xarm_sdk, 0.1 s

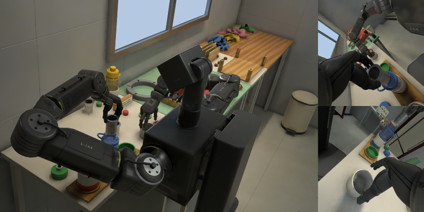R 351 -304 876, 0 0 -100, 9 100 0, 81, tips 13 -11 103, 20 89 105, 5 89 106, -8 34 55, -18 33 50. L 344 -1 1060, 0 0 -100, 9 100 0, 43, tips 13 -10 105, 20 -67 105, 5 -66 106, -8 -35 47, -18 -35 42. Base. Camera -254 817 1736, 39 -77 -51, -85 -52 13
right.set_servo_cartesian([350.9, -303.7, 875.8, 179.7, 0.2, 174.9])
right.set_gripper_position(850)
right.move_thumb(12.5, -10.5, 103.1)
right.move_index(20.2, 88.5, 104.5)
right.move_middle(5.3, 89.3, 105.5)
right.move_ring(-8.0, 34.0, 55.3)
right.move_little(-17.7, 33.1, 50.1)
left.set_servo_cartesian([344.0, -0.8, 1060.1, 179.9, -0.1, 174.7])
left.set_gripper_position(458)
left.move_thumb(13.0, -10.2, 104.6)
left.move_index(19.8, -66.6, 105.3)
left.move_middle(5.3, -65.9, 105.5)
left.move_ring(-8.0, -35.5, 46.9)
left.move_little(-18.4, -35.1, 42.4)
base.move(0.0, 0.0, 0.0)

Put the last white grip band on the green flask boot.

right.set_servo_cartesian([351.7, -303.6, 866.0, 179.8, 0.2, 174.9])
right.move_thumb(12.4, -10.3, 103.4)
right.move_index(20.2, 89.6, 104.5)
right.move_middle(5.3, 89.5, 105.5)
right.move_ring(-8.0, 34.0, 55.4)
right.move_little(-17.6, 33.1, 50.1)
left.set_servo_cartesian([345.0, -0.9, 1055.6, 179.9, -0.1, 174.6])
left.set_gripper_position(306)
left.move_thumb(13.7, -29.4, 101.6)
left.move_index(18.7, -56.3, 104.4)
left.move_middle(5.2, -56.6, 103.5)
left.move_ring(-8.1, -34.7, 47.5)
left.move_little(-18.2, -35.2, 42.4)
